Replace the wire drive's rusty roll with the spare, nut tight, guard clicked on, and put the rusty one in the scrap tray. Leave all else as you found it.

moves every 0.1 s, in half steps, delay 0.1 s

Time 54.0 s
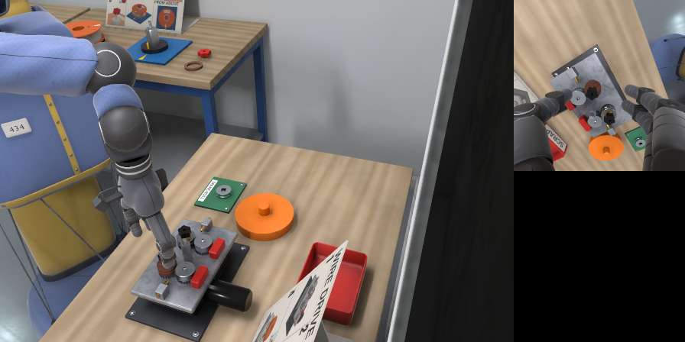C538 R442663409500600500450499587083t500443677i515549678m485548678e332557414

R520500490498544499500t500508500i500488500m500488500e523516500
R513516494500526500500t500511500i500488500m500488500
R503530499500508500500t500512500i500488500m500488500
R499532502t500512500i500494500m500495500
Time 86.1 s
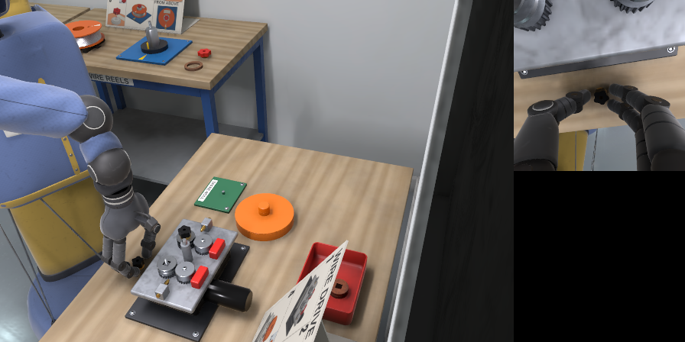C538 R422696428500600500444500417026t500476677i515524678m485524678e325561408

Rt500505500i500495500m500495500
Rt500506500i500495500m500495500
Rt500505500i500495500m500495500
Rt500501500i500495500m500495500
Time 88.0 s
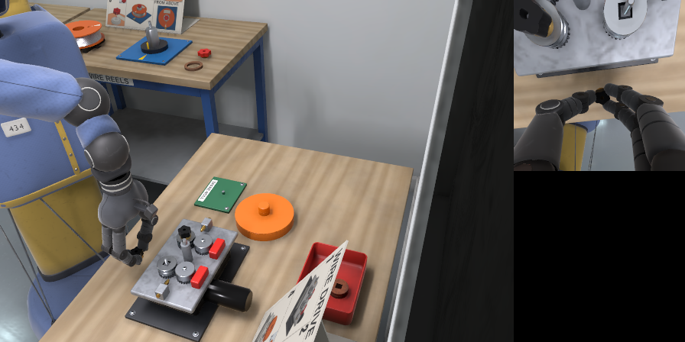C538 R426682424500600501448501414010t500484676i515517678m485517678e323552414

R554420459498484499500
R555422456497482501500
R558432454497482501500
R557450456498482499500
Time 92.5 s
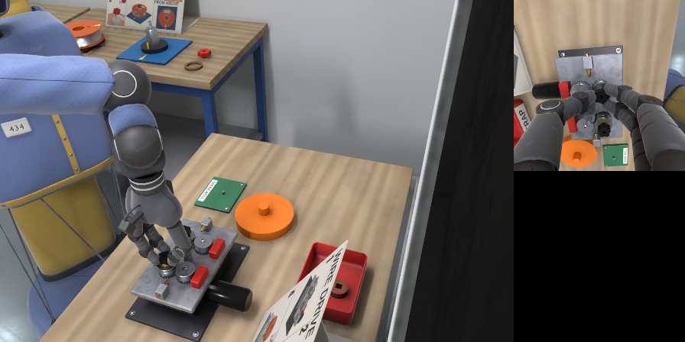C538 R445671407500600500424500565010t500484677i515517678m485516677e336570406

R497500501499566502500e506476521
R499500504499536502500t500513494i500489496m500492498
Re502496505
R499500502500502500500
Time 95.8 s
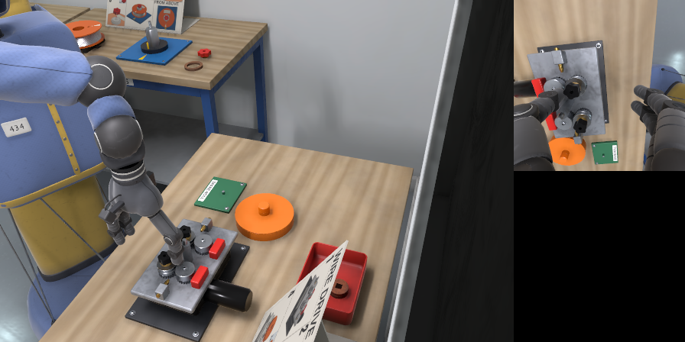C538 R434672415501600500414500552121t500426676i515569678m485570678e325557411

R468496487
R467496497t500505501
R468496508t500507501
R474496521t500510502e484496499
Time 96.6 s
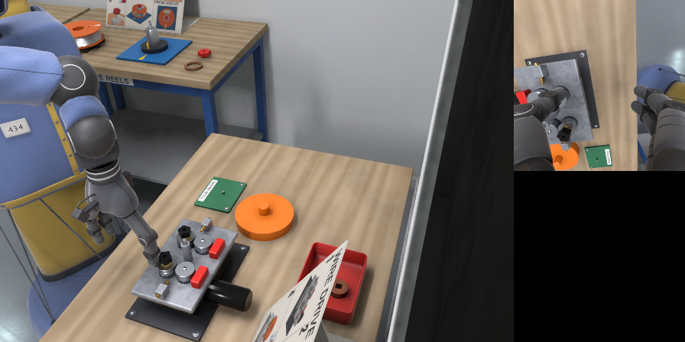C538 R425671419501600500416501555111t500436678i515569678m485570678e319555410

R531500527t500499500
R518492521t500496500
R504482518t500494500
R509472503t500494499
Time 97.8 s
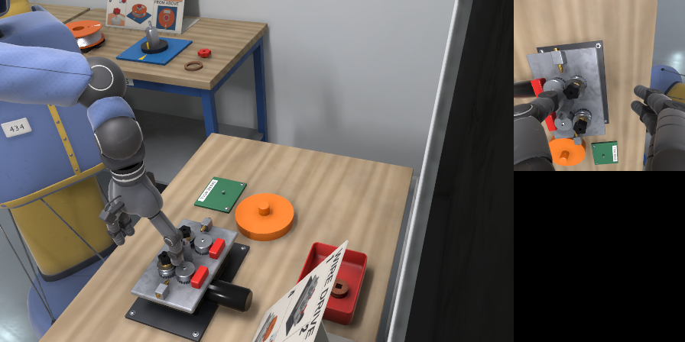C538 R434672415500600500414500552120t500427676i515569678m485570678e326557412

R468496487
R468496495t500505501
R468496508t500508501
R473498523
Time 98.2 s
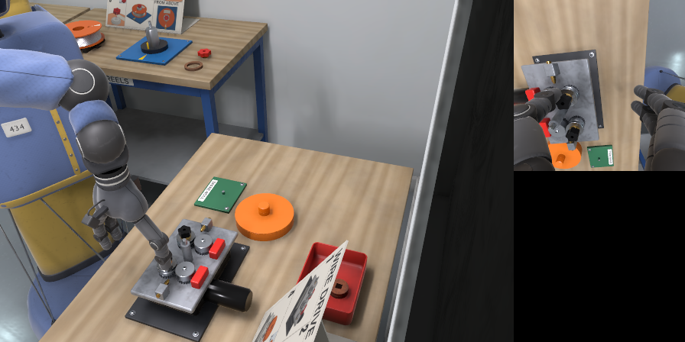C538 R427672413501600500415501552125t500422676i515569678m485570678e319556409

R484498535t500511502
R500496542t500511502
R514496545t500510502
R528500541
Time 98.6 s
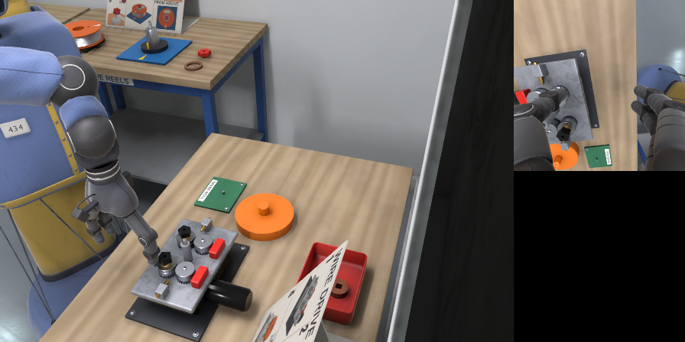C538 R425671419501600500416501554111t500436678i515569678m485570678e318556409

R530500529t500499500e532500513
R517492523t500496499
R504482518t500494499
R510472501t500495499
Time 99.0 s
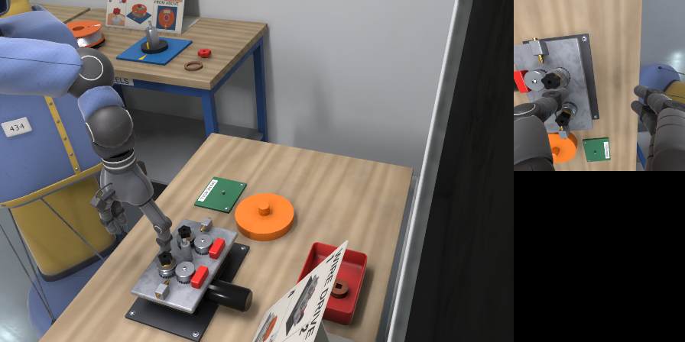C538 R429670424500600500415500552114t500433677i515569678m485570678e322554412

R525470483t500496500
R537486473t500497500
R538506471
R523522476
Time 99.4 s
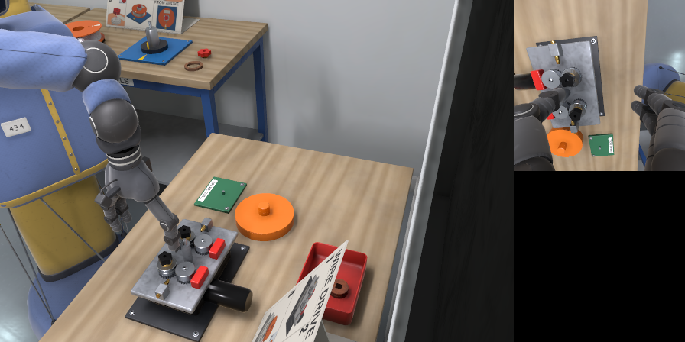C538 R436667418500600501414500552118t500429677i515569678m485570678e327555414

R501530485
R482518492
R472502490
R470496490e475498492
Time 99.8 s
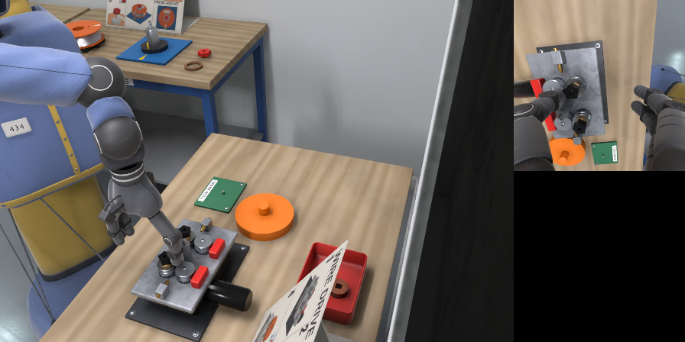C538 R434672415501600500414500552120t500427677i515569678m485570678e325557411

R470498488t500502500e475498492
R468498495t500505500e476498490
R466498505t500508501
R473496523t500510501
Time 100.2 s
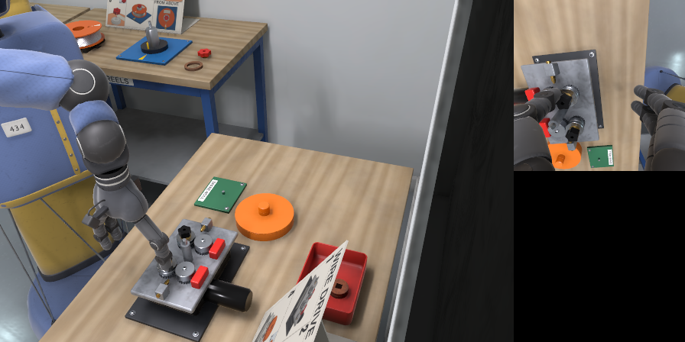C538 R427672413501600500415501552125t500422675i515569678m485570678e319556409

R484496535t500511502
R500498542t500512502
R514498545t500508501
R526498536
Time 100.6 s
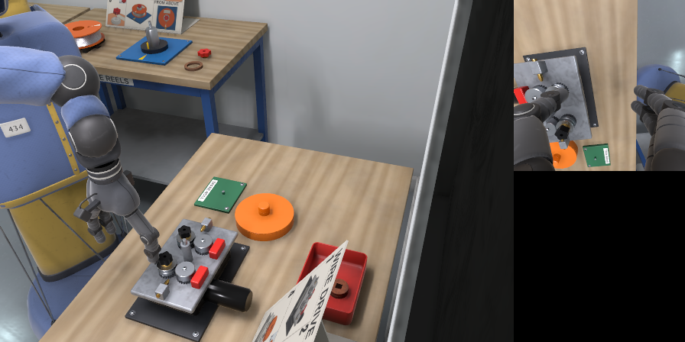C538 R426672419501600500415501553110t500437677i515569678m485570678e319555410

R528498524t500497500
R518492521t500494500
R506482519t500494500
R509472503t500495499
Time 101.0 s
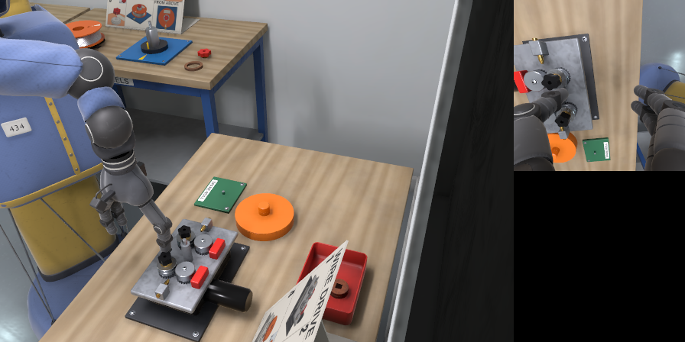C538 R430670424500600500415500552115t500432677i515569678m485570678e322555412

R524470485
R535488472
R536508470e535512508
R523522476e525516500
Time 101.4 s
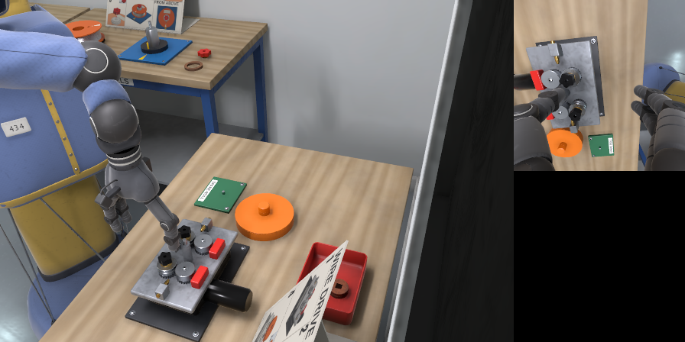C538 R436668418500600501414500552118t500429677i515569678m485570678e327555414

R505526487
R497518497
hold
hold
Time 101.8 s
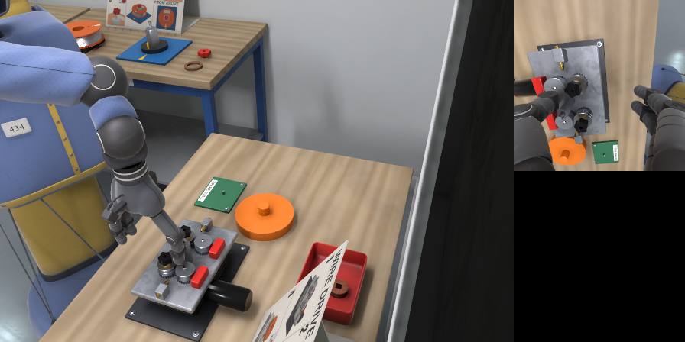C538 R436672416500600500414500552118t500429677i515569678m485570678e328557413

hold
hold
R486498497
R474498491
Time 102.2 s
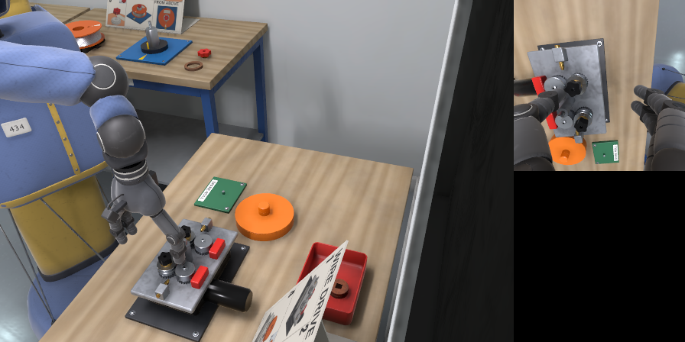C538 R435672416500600500414500552118t500429677i515569678m485570678e327557412

R467496486
R467496486
R468496495t500506501
R468496506t500509502
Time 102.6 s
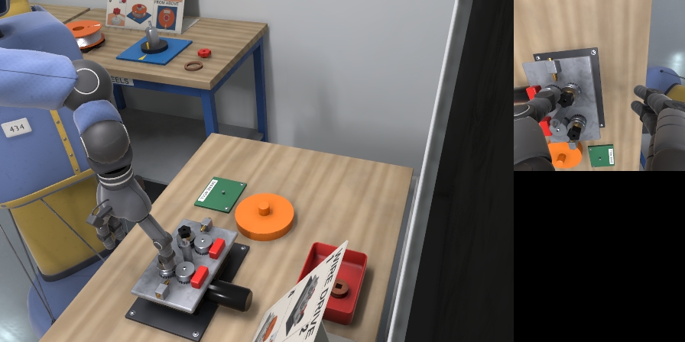C538 R429672413501600500414500552125t500422675i515569678m485570678e321556409

R475498523t500510502
R484498535t500512502
R498498542t500513502
R514498545t500510501e521496512
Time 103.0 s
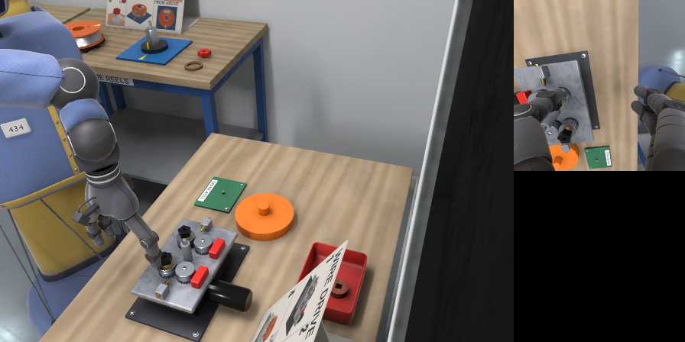C538 R424672417501600500416501554113t500434677i515569678m485570678e317556408

R526498536
R528498524t500498500
R516492520t500495500
R504482518t500494500
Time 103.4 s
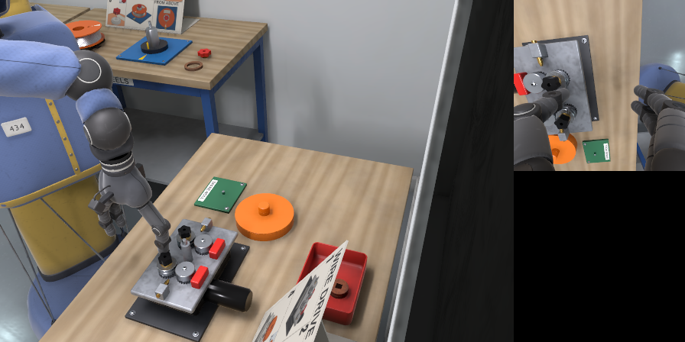C538 R430671423500600500415500552112t500435678i515569678m485570678e323555412

R509472503t500494499
R524470485500500500500
R537486473
R538506471
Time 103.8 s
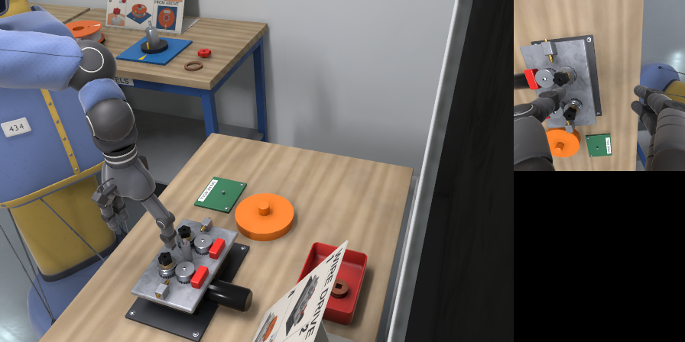C538 R434667420500600501414500552118t500429677i515569678m485570678e326554414

R521524476
R501528485
R482518490
R472504490e479500488
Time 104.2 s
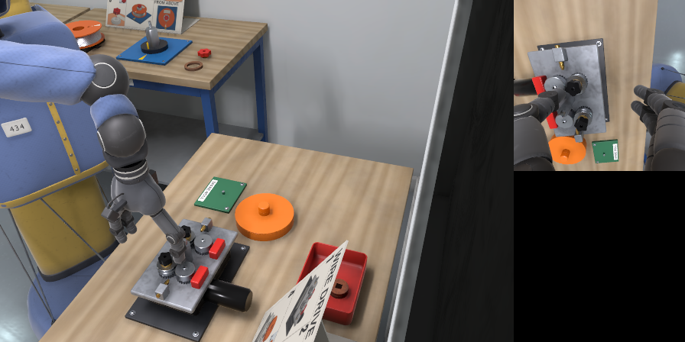C538 R435672415500600501415500552118t500429677i515569678m485570678e327557412

R470496490
R468496489t500504501
R468498495t500506501
R468498506t500509502
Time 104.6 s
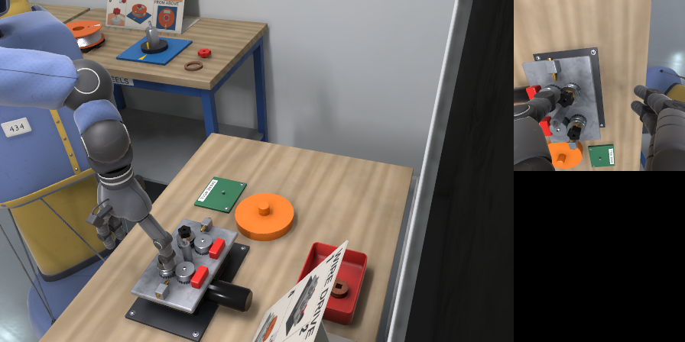C538 R429672413501600500415500552125t500422675i515569678m485570678e321556410

R475498523t500511502
R484498535t500512502
R498498544t500513502
R513496547t500509501
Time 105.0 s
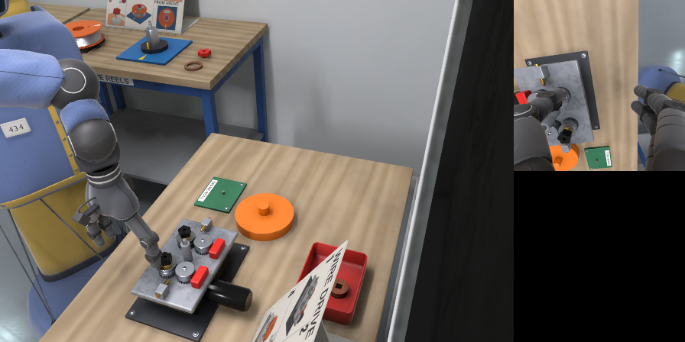C538 R425672417501600500416501554113t500434677i515569678m485570678e318556409

R526498534
R528498522t500498500
R514492520t500495500
R504482520t500494499e502490511
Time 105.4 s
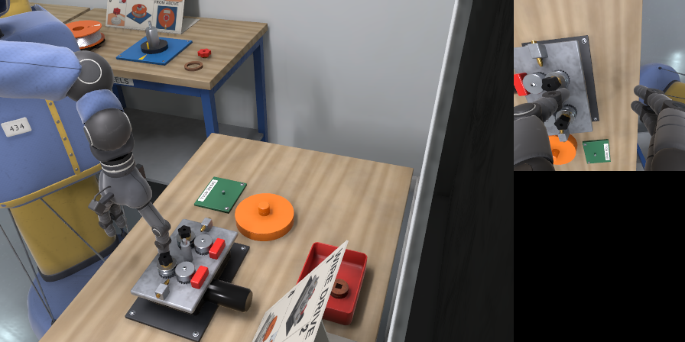C538 R430672423500600500415500552112t500435678i515569678m485570678e323556411

R509472505t500495499
R526470486t500496499
R538486471
R536506468
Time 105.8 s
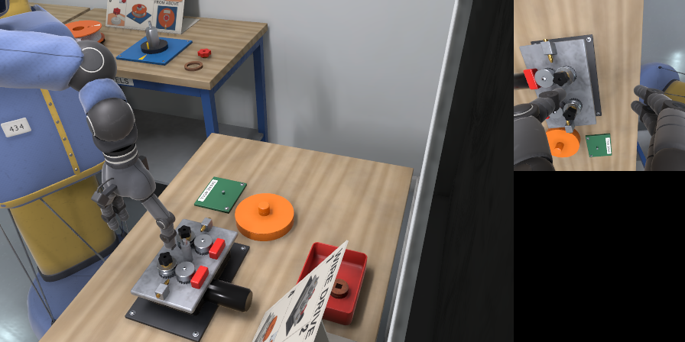C538 R434667420500600501414500552118t500429677i515569678m485570678e326554414

R521522476
R503528486
R484518492
R472504490
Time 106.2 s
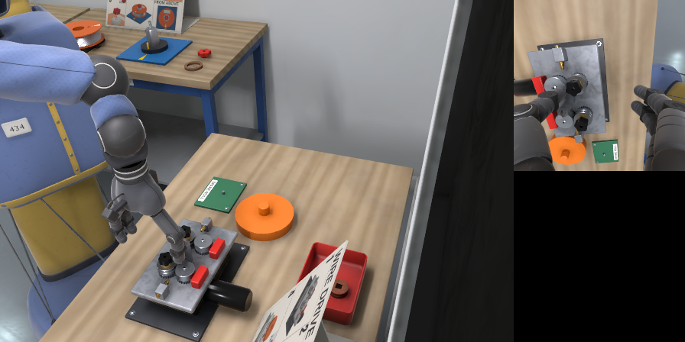C538 R435672415500600501415500552118t500429676i515569678m485570678e327557412

R468496489
R468498487t500503501
R467498497t500506501e475496492
R468498508t500509502
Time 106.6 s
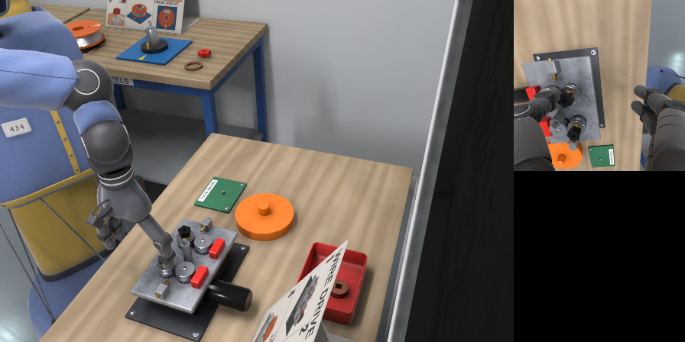C538 R429672413501600500415500552125t500422675i515569678m485570678e321556410

R475496523t500511502
R484496535t500513502
R498498542t500513502
R514498545t500509501
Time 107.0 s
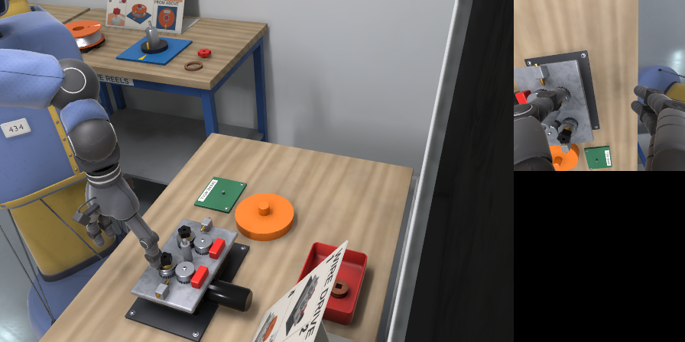C538 R425672417501600500416501554112t500435677i515569678m485570678e318555409

R526498534t500501500
R528498524t500497500
R516492522t500495499
R502480518t500494499
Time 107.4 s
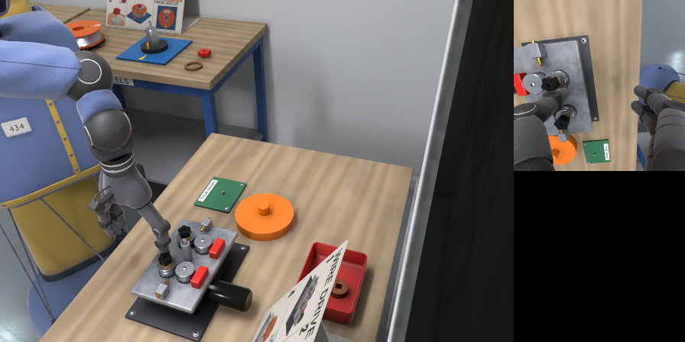C538 R430672423500600500415500552113t500434677i515569678m485570678e323555411

R508462494t500495499
R522450467e510482520
R529458453t500498500
R528474457
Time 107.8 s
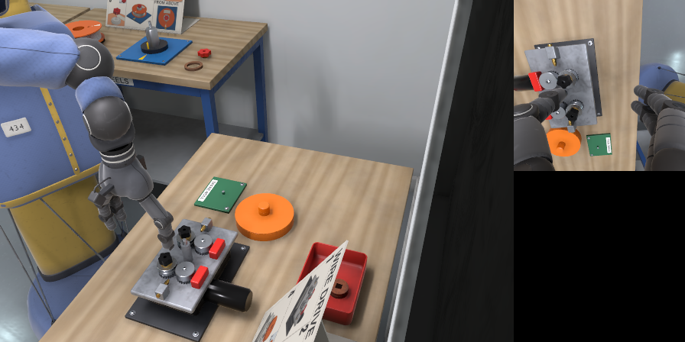C538 R433663417500600501414500552117t500430677i515569678m485570678e324552415

R517488474
R505494491
hold
hold
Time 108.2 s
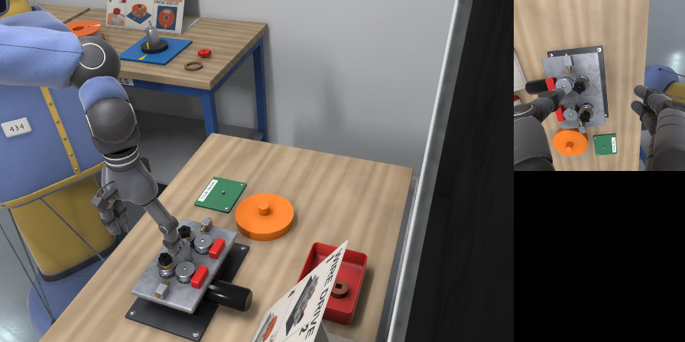C538 R435662413500600501415500552118t500429677i515569678m485570678e325552415

R501498504
hold
hold
hold
R506498500500462500500t500509500i500493500m500493500
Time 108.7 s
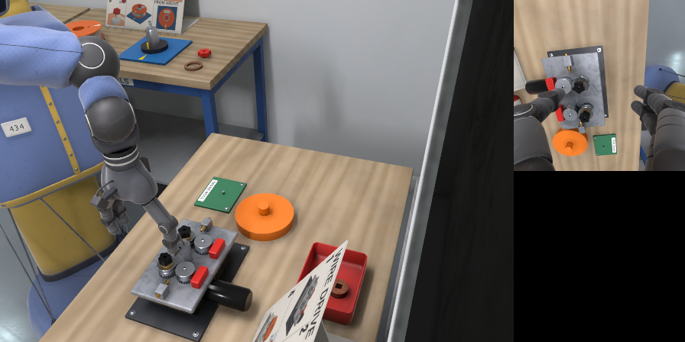C538 R435662413500600500415500552118t500429677i515569678m485570678e325552416

R514498496500424500500t500513500i500489500m500489500
R516498497500412500500i500489500m500489500e520478534
R516496495500410500500t500506500i500489500m500489500e519476538
R515496494500410500500t500503500i500489500m500489500e517478536
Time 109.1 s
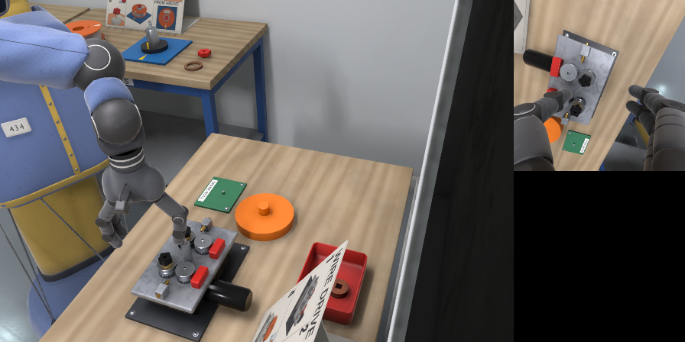C538 R438662412500600500400500492093t500441677i515557678m485557678e329547423

R513498494501410498500t500504500i500488500m500489500e518480534
R513498494501410498500t500506500i500488500m500488500e518482534
R514496496501410498500t500508500i500488500m500488500
R514496496501410498500t500511500i500488500m500488500
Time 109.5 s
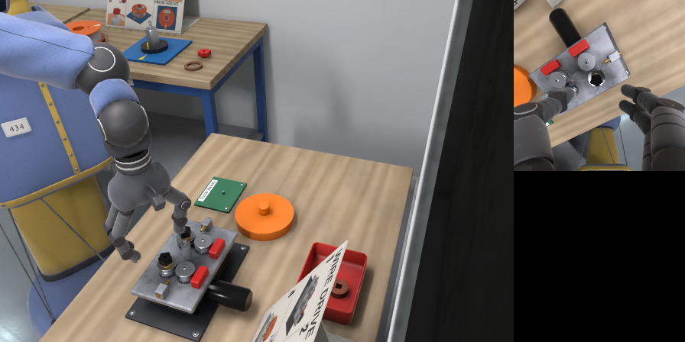C538 R441662410500600501428500431073t500448677i515543678m485543678e333542431

R515498494500410500500t500511500i500488500m500488500
R515498494498412499500t500512500i500489500m500488500
R514498496501416498500t500512500i500494500m500494500
R509508499501448498500t500512500i500496500m500495500
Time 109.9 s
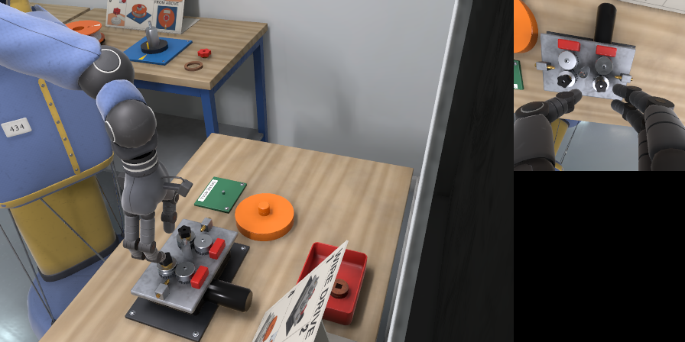C538 R444662409499600500486500401045t500462677i515530678m485530678e337538440

R502520501t500502499i500496499m500496499e508516482
R499530502500498500500t500505498i500493498m500493498e505530461
R499534502t500502500i500499500m500499500e505536455
R501530504t500508499i500497499m500497499e507534462
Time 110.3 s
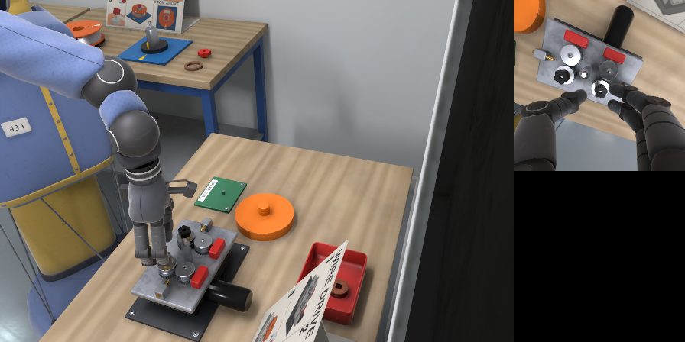C538 R444668408500600500494500400033t500469676i515525677m485525677e338543434

R501522504t500511498i500494499m500494499e506526470
R501510504t500499500i500501500m500501500e506516483
Rt500496501i500505501m500505501
Rt500495502
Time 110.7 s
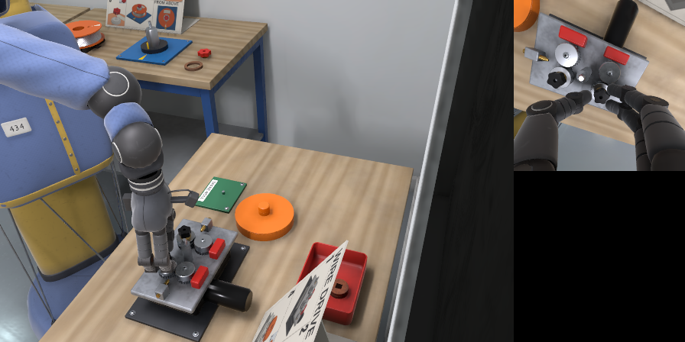C538 R445672408500600500494500400030t500472676i515525677m485525677e338545430

Ri500503501m500503501
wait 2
R501498503t500504500i500496500m500496500
R502498501t500505500i500495500m500495500
Rt500505500i500495500m500495500
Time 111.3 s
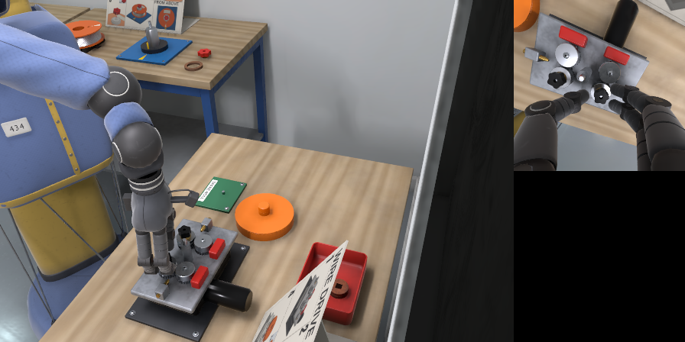C538 R445672408500600500494500400031t500473677i515526678m485526678e338546430

Rt500505500i500495500m500495500
Rt500505500i500495500m500495500
R499498504498504499500t500505500i500495500m500495500
R501498504498524499500t500505500i500495500m500495500e498526470
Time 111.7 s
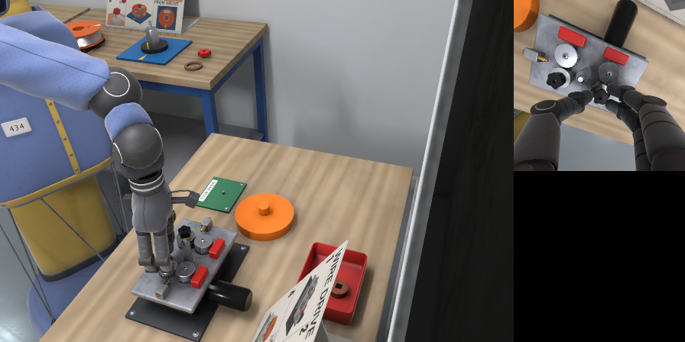C538 R445672408500600500494500400018t500479677i515520678m485520678e338546430

R501498503500546500500t500499500i500495500m500494500
R503498499500568500500t500499500i500495500m500498499e502538458
R503498503499584502500i500495500
R503498503497590501500i500499500m500497499
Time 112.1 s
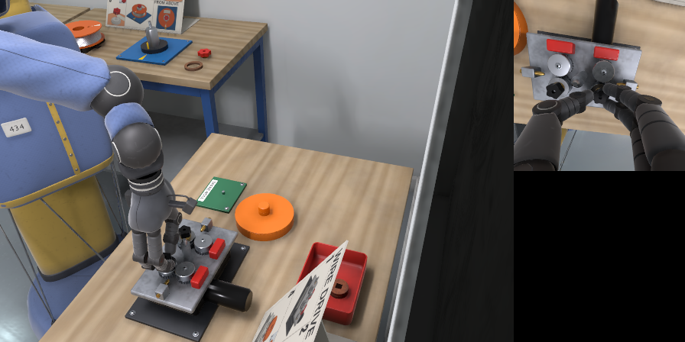C538 R445672408500600500456500410015t500479677i515515678m485518679e337552422

R503498503497592501500t500513495i500492496m500487496
R506500500500592500500t500523489i500481491m500479492
R507504498499592502500t500531483i500472486m500475488
R504504499499592504500
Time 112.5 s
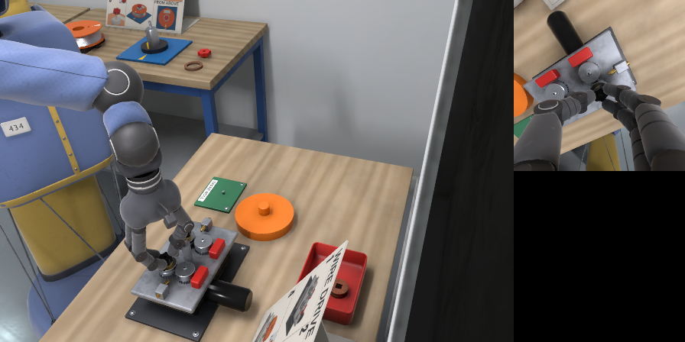C538 R445671408502600501409502458010t500482676i515515678m485515678e335560414

R504502499497590503500m500476489e515518494
R503502499497590501500
R503500499497590501500
R503500499499578502500e506520487
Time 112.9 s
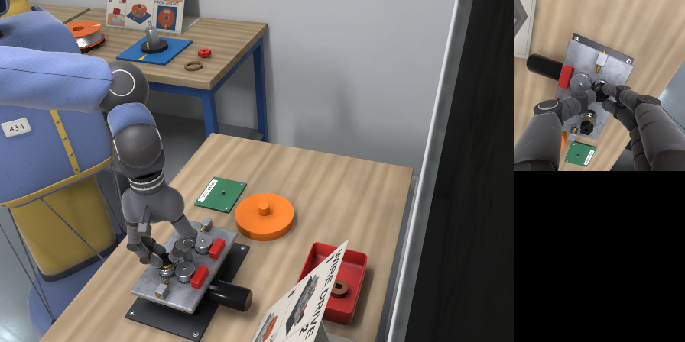C538 R445671408500600500403500523010t500483675i515515678m485515678e336564411

R501500498500562500500e507506498
R500500500498538499500
hold
hold
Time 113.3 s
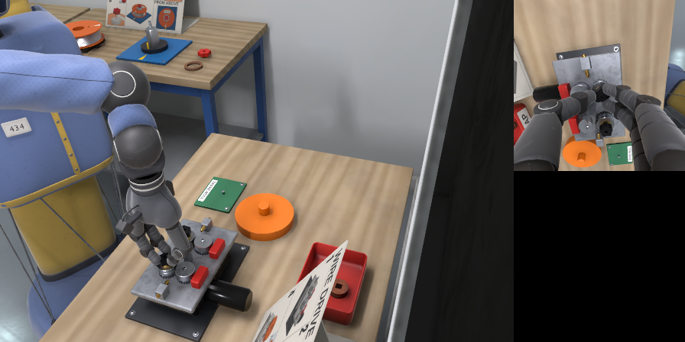C538 R445671407500600500418500557010t500483675i515515678m485515678e336564411

R497496503t500524488i500479490m500480491
R494488504t500509496i500492497m500492497
R494468504500504500500t500499500i500501500m500501500
R497442508498502499500t500499500i500502500m500502500e500462532
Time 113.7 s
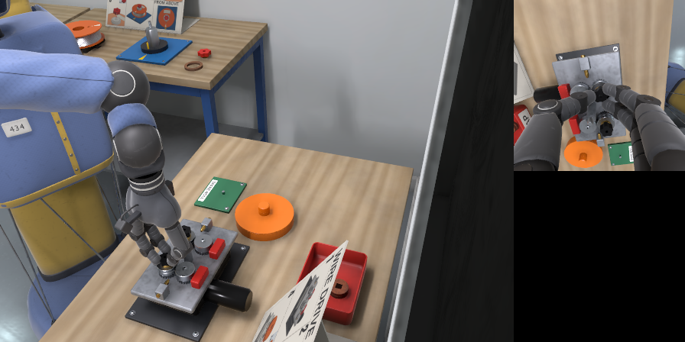C538 R445671408500600500418500557012t500481676i515515679m485516678e335563411

R508422520492490499500t500498500i500504500m500504500e510432565
R524428536484474499500t500489501i500513500m500512501e523434575
R541458548473456497500t500483501i500518500m500517501e530454567
R548492557468446495500m500514500e534476554
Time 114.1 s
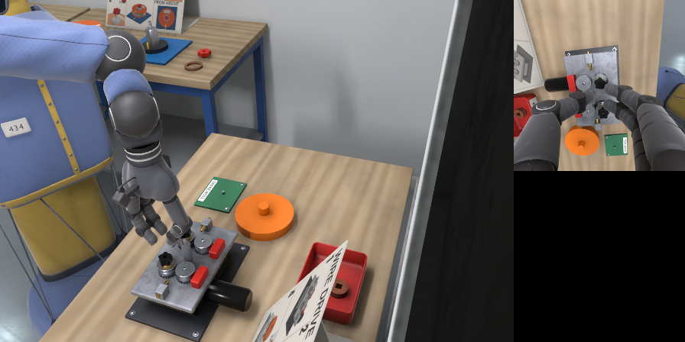C538 R448656412502600492411505545025t500475676i515523678m485523678e338549425

R551512562466442495500e534482550
R549514561464440494500
R548516563464440494500
R547516565464440494500
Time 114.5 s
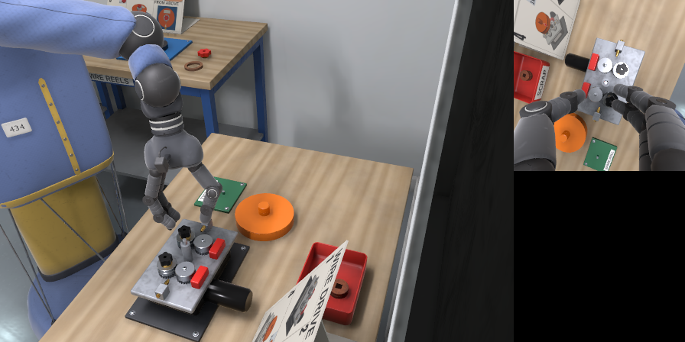C538 R459659424513594469401514501047t500464677i515534678m485534678e344544437

R548518563465440492500
R549518561467440493500
R549518561467440493500e522488541
R547520561467440493500
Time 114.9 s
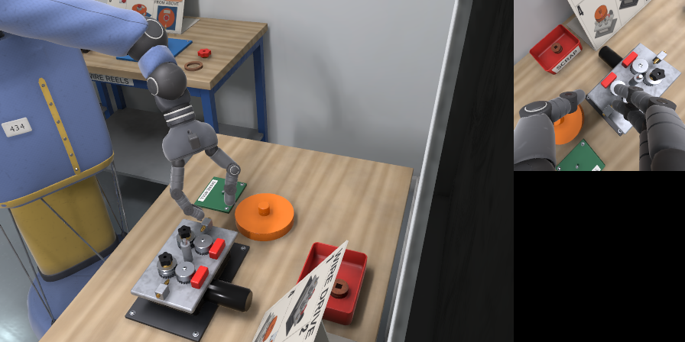C538 R471663437533583456412511454048t500464677i515534678m485534678e350541448

R547518561465440492500
R547518561464440494500
R548520559466438495500
R548522559467438493500e519510506
